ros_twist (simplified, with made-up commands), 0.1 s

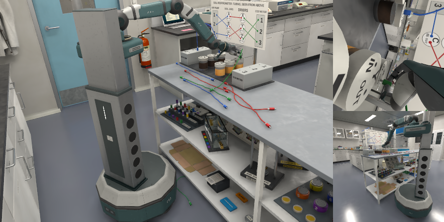R 694 -478 920, 22 -85 -48, 97 23 4, 1, tips 18 36 105, 19 58 107, 7 45 63. Base. Camera -1040 -1136 1437, 71 55 -44, 58 -81 -8

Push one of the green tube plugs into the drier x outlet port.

twist: {linear: {x: 0.006, y: 0.011, z: -0.021}, angular: {x: 0.09, y: -0.02, z: 0.01}}
gripper: {position: 0.000}
thumb: {thumb_x: 0.000, thumb_y: 0.000, thumb_z: 0.000}
index: {index_x: 0.000, index_y: 0.000, index_z: 0.000}
middle: {middle_x: 0.000, middle_y: 0.000, middle_z: 0.000}
cmd_vel: {linear: {x: 0.000, y: 0.000}, angular: {z: 0.00}}
